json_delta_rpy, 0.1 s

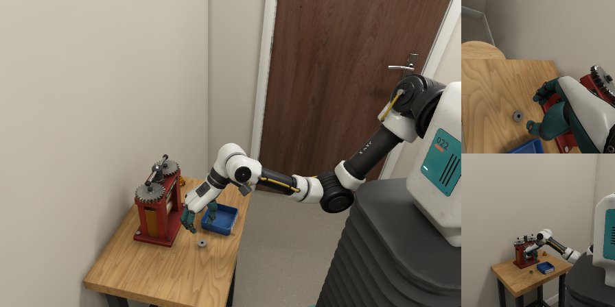R 536 -222 92, 0 0 -100, 94 35 0, 38, tips 15 20 124, 23 73 125, 6 74 125, -10 40 66, -21 40 59. Base. Camera 580 413 789, -15 -81 -57, -99 16 4

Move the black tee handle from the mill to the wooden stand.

{"arm": {"position": {"x": 2.0, "y": -3.4, "z": 23.6}, "rotation": {"roll": 0.0, "pitch": -0.1, "yaw": -3.6}}}
